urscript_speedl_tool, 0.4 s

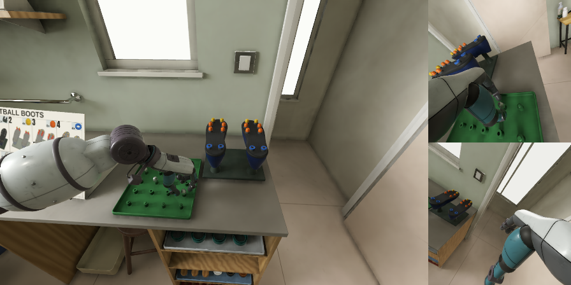R 449 44 202, 0 100 0, 5 0 100, 119, tips 21 -14 152, 30 130 154, 6 130 155. L -108 478 378, 1 100 1, -91 1 -41, 13, tips 21 -35 153, 23 -81 154, 9 -54 93. Base. Head 3 36. Camera 514, 0 59 81, 100 0 0

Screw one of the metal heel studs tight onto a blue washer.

speedl(in_tool([0.000, 0.000, 0.000, 0.00, 0.00, 0.00]), a=5) # right
rq_move(0) # right
set_thumb([0.000, 0.000, 0.000]) # right
set_index([0.000, 0.000, 0.000]) # right
set_middle([0.000, 0.000, 0.000]) # right
speedl(in_tool([0.000, 0.000, 0.007, 0.00, 0.00, 0.00]), a=5) # left
rq_move(228) # left
set_thumb([0.000, 0.000, 0.000]) # left
set_index([0.000, 0.000, 0.000]) # left
set_middle([0.000, 0.000, 0.000]) # left
set_base([0.000, 0.000, 0.000])
set_head([0.00, 0.00])
